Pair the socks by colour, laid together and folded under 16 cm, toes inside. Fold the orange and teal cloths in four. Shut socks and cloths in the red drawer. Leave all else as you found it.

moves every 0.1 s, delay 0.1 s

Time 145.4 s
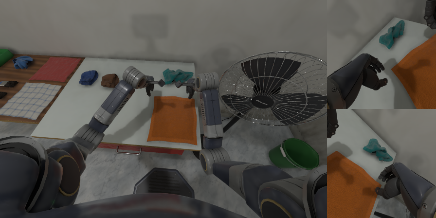C557 R537629358500600500498500600026t515526625i521567626m504567625r487568622l472570609e549621268 L481629362500600500481500402026t515474625i521433626m504433625r487432621l472430609e426612285 E505557

R503504501 L503504500
R505507502500500501500 L506507501500499499500
R506510502500500502500 L508510502
R507513503 L509513503500499498500
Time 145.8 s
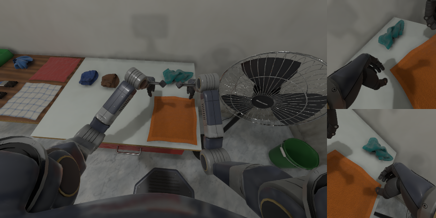C557 R538632359499600500498500600025t515527625i521567626m504567625r487568622l472570609e549621267 L483632363501600500482500402025t515473625i521433626m504433625r487433621l472430609e427612285 E505557

R507515504501500502500 L511515504
R508516505 L511515504500499498500
R508516505500500502500 L511516504
R507516504 L510516503501499499500
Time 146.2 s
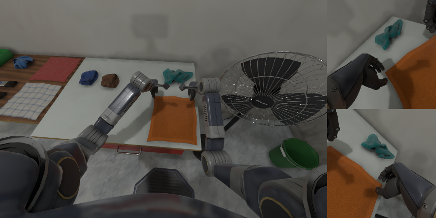C557 R541638361497600501498499600025t515527625i521567626m504567625r487568622l472570609e550622265 L487638365504600500483500401025t515473625i521433626m504433625r487433621l472430609e430613285 E505557

R506515503501501501500 L508515503501499499500
R505513502501501501500 L506513501
R503511501500500501500 L504512500500500499500
R501510500 L502510500
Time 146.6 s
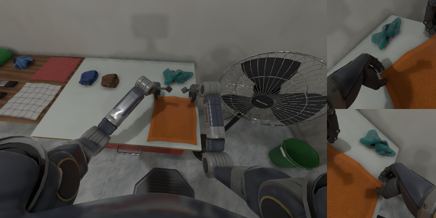C557 R543645363495600501499499600025t515527625i521567626m504567625r487568622l472570609e551622264 L491645366505600500484501401025t515473625i521433626m504433625r487433621l472430609e432614284 E505557

R500509499 L500508500
R500508499 L500508499
R500507499 L500508499
R500505499 L500505499
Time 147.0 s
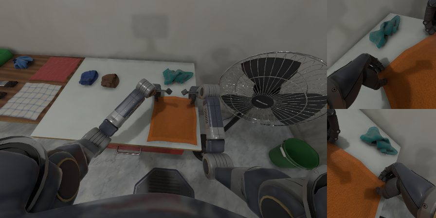C557 R544649363495600500498499600025t515527625i521566626m504566625r487568622l472570609e551623263 L491649367505600500484501401025t515473625i521433626m504433625r487433621l472430609e432615283 E505557

R500504499m500501500 L500504499
R500505499 L500504499t501500500
Rt501500500i500501500
Li501500500
Lm500501500
Rt501501500i501500500r500497500l501497500 Li500501500m499500500r500503500l500504500
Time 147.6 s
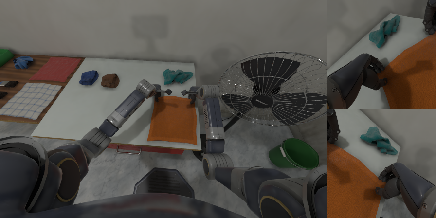C557 R544649364495600501498499600025t515527625i521566625m504566625r487568622l472570609e552623264 L491649367505600501484501401025t515473624i521433626m504433625r487433621l472430609e433615284 E505557

R500504498t501506498i500497499m500499500r500494500l501494500 L500504498t501494499i500503499m500501500r500506500l500507500
R500504497t501512497i500495499m500498500r500494500 Lt501488497i500506498m500502499
R500504497t501516495i499492498m500497499 L500504497t502483495i500508498m500504499
R500503496t501513496 L500503496t501486496i499507498
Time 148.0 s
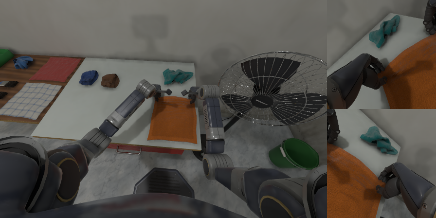C557 R544650363495600501498499600015t516534623i521563625m504565624r487562622l473564609e552623263 L491650367505600500484501401015t515466623i521437624m504435624r487438621l472437609e433615283 E505557

R500503495i500495499m500498500r500499500l500499500 L499502496m500503500
R500502495t500504499i500496499m500498500r500499500l500498500 L499502495i500504499r500501500l501501500
R500502495t500502500r500499500 Lt500496499i500504500m500503500r500502500l501502500
R500502496t500502500i500497499m500499500r500498500l500498500 L498502496t500496499
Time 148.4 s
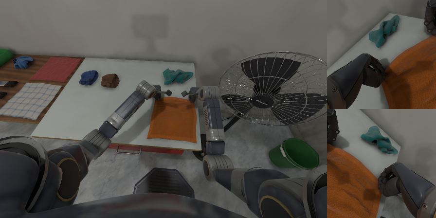C557 R544650362495600501498499600000t516544619i521557623m504561623r487561621l473562609e552623262 L491650366505600501484502401003t517457621i521441623m504438624r487439621l472438609e433616282 E505557

R500502496t500502500m500499501 L498502496t500495499i500505499m500503500r500502500l500502500
R500502496t500502500m500499501r500498500l500498501 L498502496i500505499m500503500r500502500l500502500
R500502496t500503500i500497500m500499501 L499502496t499496499i500505499r500502500l500502500
R501502496m500499500r500498500l500498500 Lt499496499i500504499m500503500r500502500l500502500e497499501
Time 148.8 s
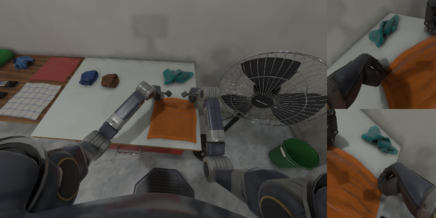C557 R544650361495600501498499600000t516546620i521557623m504560623r487558621l473561609e552624261 L491650365505600501484502401000t517454620i521444624m504440624r487442621l473440609e432616281 E505557

Rt500503499i500496499m500498500 Li500504499r500502500l500502500
Rt500504499i499495499r500498500l500498500 L499502498t500495499i500504499m500503500r500502500l500502500
Rm500498501r500498500 Lt500495498i500505499r500502500l500502500
R500502498l500498500 Lt500494497i500506498m500503499l500502500
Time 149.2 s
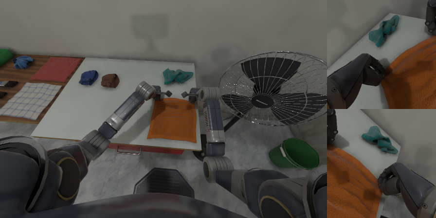C557 R544650361495600501498499600000t516547620i521555624m504557623r487556621l473558609e552624261 L491650365505600501484502401000t517454621i521444624m504442624r487445621l473443609e432616281 E505557

Rt501505498i500495498m500498500r500498500l500498500 Lm500503499r500502500
Ri500494498l500498500 Lt500494498
Li499506498
hold
Ll500501500
R500500498 L499501498i500507498m500503500
R500498498 L499498498t500493497
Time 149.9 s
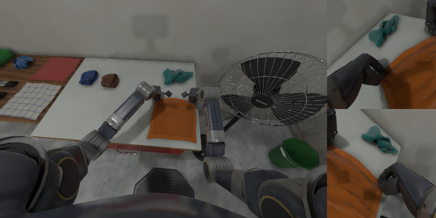C557 R544650361495600501498499600000t515547620i521555624m504556623r488554621l472556609e552624261 L491650365505600501484502401000t516454621i521444625m504443624r487447621l472445609e432616281 E505557

R500495498r500499500 L499495498r500501500
R500491497m500499500 L499492498t500492497i499507497m500503499l500501500
R499489496 L499489497i499507497
R499488495t501506498 L499488495r500501500
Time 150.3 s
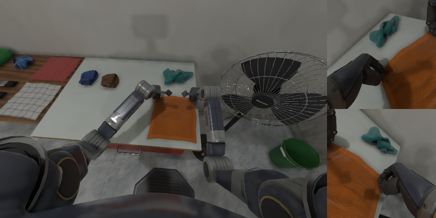C557 R544647360495600500498499600000t515547620i521555624m504555623r487553621l472556609e552624260 L491647364505600500484501401000t516453621i521445625m504444624r487448621l472446609e432616281 E505557

R499486494t500494504i500498501m500499502r500496500l500495500 L499486494
R500486494 L499485493
R500486493t500497503i500496500m500497501r500499500l500498500 L500486493
R500487493t500499501m499500500 L500488493
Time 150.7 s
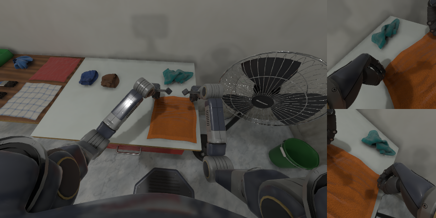C557 R543642358495600501498499600000t515542624i521554626m504554625r487550621l472551610e551624261 L490641361505600500484501401000t516453621i521445625m504444624r487448621l472446609e431616282 E505557

R499491494t501507497i500495498m500498499 L500491495
Rt502514494i499492497m500496498 L500495497
R500499499t502514494i499492497 L500498499
Rt501504499i500497499m500499500
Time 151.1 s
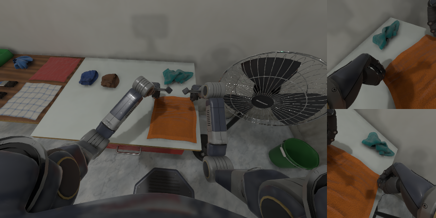C557 R543639356495600501498499600000t515545623i521553625m504552624r487551621l472552610e551624261 L490639360505600500484501401000t516453621i521445625m504444625r487448621l472446609e431616282 E505557

Rt501501500i500498499m500501500l500501500
R500500499t501495501i500503500m500505501r500505501l499505500 L500501500
R499501500t500484501i500512501m500510501r500515501l498514501 L500504501
R499502502t501478501i501523501m500521501r500518501l500522500 L501507503
